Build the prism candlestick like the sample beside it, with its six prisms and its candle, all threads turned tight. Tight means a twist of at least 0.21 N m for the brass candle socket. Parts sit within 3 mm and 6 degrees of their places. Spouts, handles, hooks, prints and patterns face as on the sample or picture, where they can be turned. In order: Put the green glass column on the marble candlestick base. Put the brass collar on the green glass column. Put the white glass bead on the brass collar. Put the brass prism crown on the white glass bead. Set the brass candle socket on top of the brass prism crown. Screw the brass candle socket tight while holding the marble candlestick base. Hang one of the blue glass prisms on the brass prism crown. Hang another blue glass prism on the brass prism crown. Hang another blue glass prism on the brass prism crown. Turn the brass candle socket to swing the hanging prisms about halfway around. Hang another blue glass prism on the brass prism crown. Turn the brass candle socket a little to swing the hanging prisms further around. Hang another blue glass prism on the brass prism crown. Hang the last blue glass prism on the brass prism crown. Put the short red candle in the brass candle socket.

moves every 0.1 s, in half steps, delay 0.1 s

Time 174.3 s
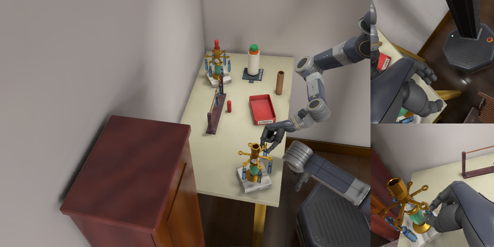C547 R549771460454564439420500560000t516537625i516559626m507544568r490542560l479540555e608752551 L572769419488598483445479419040t514481625i523426625m506426625r490460566l479461559e613722355

R502508500
R502510502
R502508502
R502504502
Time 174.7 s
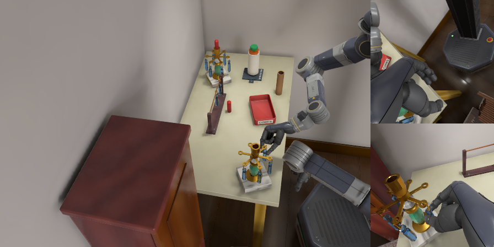C547 R549773460454564439420500560000t516537625i516559626m507544568r490542560l479540555e609753551 L572769419488598483445479419040t514481625i523426625m506426625r490460566l479461559e613722355

hold
hold
hold
Rt501505499
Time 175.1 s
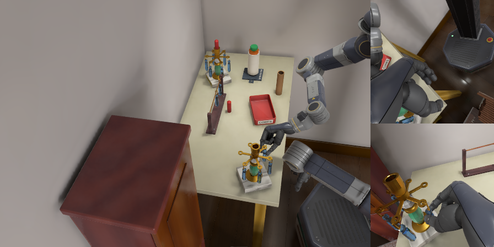C547 R549773460454564439420500560000t516537625i516559626m507544568r490542560l479540555e609753551 L572769419488598483445479419040t514481625i523426625m506426625r490460566l479461559e613722355

Rt500502499i500498499
Rt500499500i500501500
Rt500498500i500502500
Rt500497500i500503500
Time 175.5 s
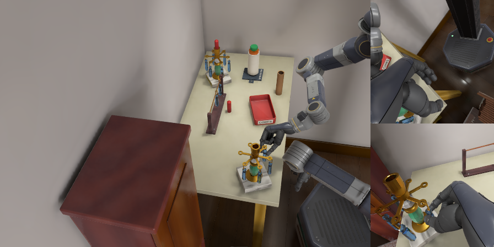C547 R549773460454564439420500560001t515536625i516560626m507544568r490542560l479540555e609753551 L572769419488598483445479419040t514481625i523426625m506426625r490460566l479461559e613722355

Rt500496500i499504500
Rt500495500i499504500m500500502r500500502l500500502
Rm500499503l500499503
Ri500501500m500499504
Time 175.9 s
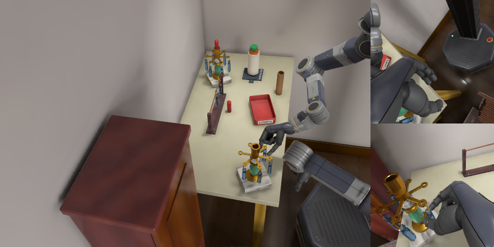C547 R549773460454564439420500560008t515531625i515564626m507544569r490542561l479540556e609753551 L572769419488598483445479419040t514481625i523426625m506426625r490460566l479461559e613722355

Rm500499503r499500502l500499503
Rl500500502
Rm499500502r500500502
hold
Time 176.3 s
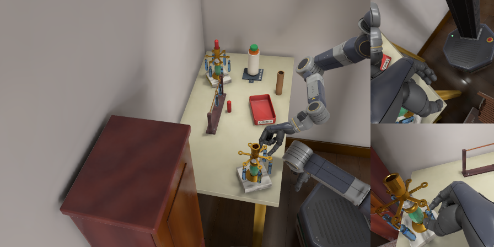C547 R549773460454564439420500560009t515530625i515564626m507543573r490542564l478539559e609753551 L572769419488598483445479419040t514481625i523426625m506426625r490460566l479461559e613722355

Rr500499501
Rr500499501
hold
Rr500499501
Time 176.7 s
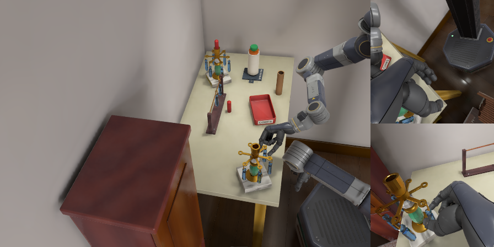C547 R549773460454564439420500560009t515530625i516564626m506543574r490541565l478539559e609753551 L572769419488598483445479419040t514481625i523426625m506426625r490460566l479461559e613722355

hold
hold
hold
R513496515 L493488507500490500500
